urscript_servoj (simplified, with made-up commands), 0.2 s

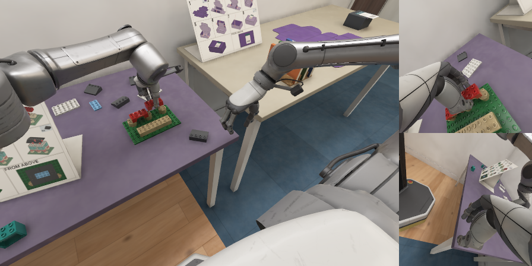R joints -3 101 -5 130 122 -51 -50, 407 -381 83, -2 0 -100, 24 97 -1, 42, tips 14 21 134, 26 80 136, 7 80 136, -11 43 71. L joints 96 6 -84 53 -117 69 -104, 688 -201 75, 0 0 -100, -100 -3 0, 26, tips 15 -28 134, 26 -70 135, 7 -70 135, -11 -47 60. Torso joints 580. Base. Camera 120 -46 535, 55 -35 -75, -54 -84 0
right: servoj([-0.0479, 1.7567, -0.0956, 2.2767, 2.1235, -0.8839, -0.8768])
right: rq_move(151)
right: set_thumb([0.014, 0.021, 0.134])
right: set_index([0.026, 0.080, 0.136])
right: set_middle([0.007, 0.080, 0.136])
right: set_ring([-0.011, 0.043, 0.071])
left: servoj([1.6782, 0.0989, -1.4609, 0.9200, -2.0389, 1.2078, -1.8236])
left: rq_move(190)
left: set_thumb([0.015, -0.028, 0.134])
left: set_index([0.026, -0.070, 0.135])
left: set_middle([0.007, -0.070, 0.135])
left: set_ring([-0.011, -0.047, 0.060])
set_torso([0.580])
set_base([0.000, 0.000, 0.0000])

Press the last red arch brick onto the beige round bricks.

right: set_thumb([0.014, 0.022, 0.134])
right: set_index([0.026, 0.081, 0.136])
left: servoj([1.6618, 0.0856, -1.4800, 0.9129, -2.0613, 1.1895, -1.8054])
left: rq_move(227)
left: set_thumb([0.017, -0.049, 0.128])
left: set_index([0.024, -0.061, 0.133])
left: set_middle([0.006, -0.059, 0.132])
set_base([0.000, 0.000, -0.0003])
